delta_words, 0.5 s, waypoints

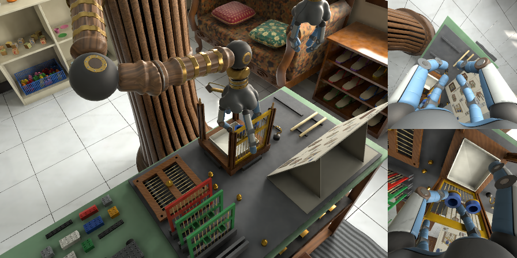R 107 766 703, 5 99 -14, 96 -1 27, 36, tips 0 -27 179, 115 0 177, -1 28 179, -116 0 177. L 379 632 1001, 0 100 0, 86 0 51, 37, tips 0 28 179, 28 0 179, 0 -28 179, -27 0 178. Base. Camera 973, -5 73 68, 100 7 0

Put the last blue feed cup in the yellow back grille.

R down 9 away 1 tipaway 0 close 14t500508496i500500500m499488495r500500500 L right 0 open 1t500501500i500500500m500500500r500500500 B500500500
